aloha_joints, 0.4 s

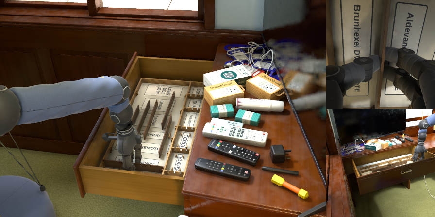R joints 102 49 -123 105 -60 2 71, 738 -326 721, 4 9 -100, 29 95 10, 0, tips 0 -9 176, 15 10 178, -15 10 178. Torso joints 594. Base. Camera 808 -1457 1823, 4 79 -61, 99 -10 -7
[1.776, 0.861, -2.140, 1.837, -1.044, 0.041, 1.246, 0.00, 0.000, -0.009, 0.176, 0.015, 0.010, 0.178, -0.015, 0.010, 0.178, 0.594, 0.000, 0.000, 0.000]

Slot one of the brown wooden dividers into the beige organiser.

[1.776, 0.862, -2.140, 1.838, -1.044, 0.040, 1.246, 0.04, 0.000, -0.015, 0.176, 0.015, 0.015, 0.178, -0.015, 0.015, 0.178, 0.594, 0.000, 0.000, 0.000]
